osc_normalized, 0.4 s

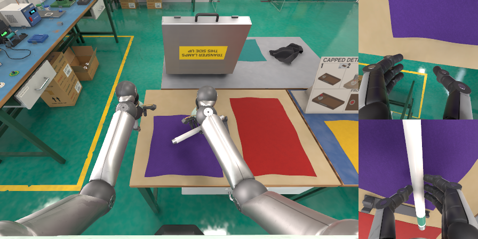R 596 -97 861, 8 3 -100, 86 50 8, 21, tips 0 -20 144, 23 19 146, 0 19 146, -23 19 146. L 629 194 876, 17 0 -99, -99 0 -17, 64, tips 0 42 145, 23 -40 147, 0 -40 147, -23 -40 147. Base. Head 0 52. Camera 131 0 1523, 62 0 -79, 0 -100 0

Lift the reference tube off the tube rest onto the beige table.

[0.013, 0.307, -0.023, 0.029, -0.033, -0.586, 0.90, 0.000, 0.000, 0.000, 0.000, 0.000, 0.000, 0.000, 0.000, 0.000, 0.000, 0.000, 0.000, 0.000, 0.000, 0.000, 0.000, 0.000, 0.000, -0.03, 0.000, 0.000, 0.000, 0.000, 0.000, 0.000, 0.000, 0.000, 0.000, 0.000, 0.000, 0.000, 0.000, 0.000, 0.000, 0.000, 0.000]
